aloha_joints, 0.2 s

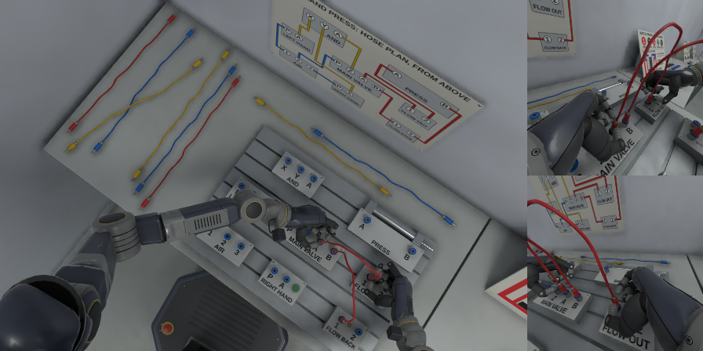R joints 11 4 40 78 57 -85 -40, 410 -277 66, 9 73 -68, 100 -6 6, 10, tips 18 29 106, 18 64 108, 7 44 72, -10 41 61, -22 39 56. L joints 23 28 -77 65 87 -31 -13, 425 -132 65, -34 -65 -68, -84 53 -8, 9, tips 18 -30 107, 18 -64 108, 7 -43 72, -10 -41 62, -21 -39 57. Torso joints 718. Base. Camera 296 -28 1237, 18 9 -98, 48 -88 0
[0.398, 0.496, -1.349, 1.138, 1.513, -0.538, -0.226, 0.09, 0.018, -0.030, 0.107, 0.018, -0.064, 0.108, 0.007, -0.043, 0.072, -0.010, -0.041, 0.062, -0.021, -0.039, 0.057, 0.197, 0.067, 0.691, 1.359, 1.001, -1.480, -0.693, 0.10, 0.018, 0.029, 0.106, 0.018, 0.064, 0.108, 0.007, 0.044, 0.072, -0.010, 0.041, 0.061, -0.022, 0.039, 0.056, 0.718, 0.000, 0.000, 0.000]

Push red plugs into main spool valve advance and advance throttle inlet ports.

[0.398, 0.523, -1.367, 1.167, 1.463, -0.547, -0.127, 0.02, 0.017, -0.035, 0.106, 0.019, -0.059, 0.108, 0.007, -0.044, 0.074, -0.010, -0.040, 0.066, -0.021, -0.039, 0.060, 0.195, 0.069, 0.688, 1.391, 0.990, -1.499, -0.651, 0.03, 0.018, 0.034, 0.106, 0.019, 0.059, 0.108, 0.006, 0.043, 0.074, -0.010, 0.040, 0.066, -0.021, 0.039, 0.060, 0.718, 0.000, 0.000, 0.000]
